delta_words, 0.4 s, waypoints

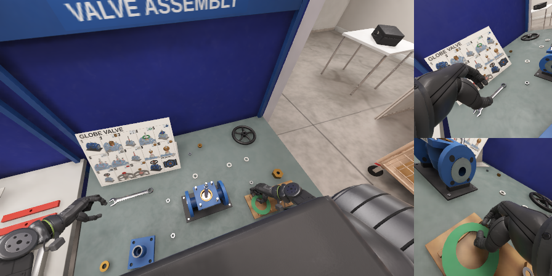R 238 789 221, -29 93 -23, -62 0 79, 6, tips 15 24 91, 15 50 92, 5 37 63, -8 33 56, -17 33 50. L -386 600 128, 38 92 12, -3 14 -99, 26, tips 12 -19 104, 20 -58 105, 5 -59 105, -9 -34 55, -18 -33 50. Base. Head -18 53. Camera 803, 0 80 60, 100 0 0

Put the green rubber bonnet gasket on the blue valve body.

R right 0 tipleft 1 close 6t501506497i501494497m500500496r500500497l500500498 L right 0 open 1t500501500i500499500m499501500r500500500l500500500 B501500500
